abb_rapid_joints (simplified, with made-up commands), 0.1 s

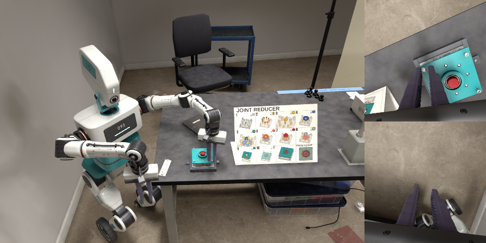R joints 127 21 -122 60 128 -94 74, 555 -195 120, 0 0 -100, -69 -73 0, 25. L joints 108 20 -95 49 102 -102 -35, 598 201 72, 0 -1 -100, -90 -44 0, 15. Torso joints 210. Base. Camera 1173 -584 990, -57 59 -57, 74 67 -6
T_ROB_R: MoveAbsJ [127.3,20.8,-122.0,60.4,127.8,-94.1,74.4], v10, fine, tool0;
T_ROB_R: g_MoveTo 24.6;
T_ROB_L: MoveAbsJ [107.9,20.2,-95.1,49.2,102.4,-101.7,-34.6], v10, fine, tool0;
T_ROB_L: g_MoveTo 14.8;
Set_torso [210.1];
Set_base [0.0,0.0,0.0];

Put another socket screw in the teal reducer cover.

T_ROB_R: MoveAbsJ [127.3,20.8,-122.0,60.4,127.8,-94.2,74.4], v10, fine, tool0;
T_ROB_L: MoveAbsJ [107.8,20.3,-95.1,49.5,102.3,-101.6,-34.5], v30, fine, tool0;
T_ROB_L: g_MoveTo 22.2;
Set_base [-0.3,0.0,0.0];
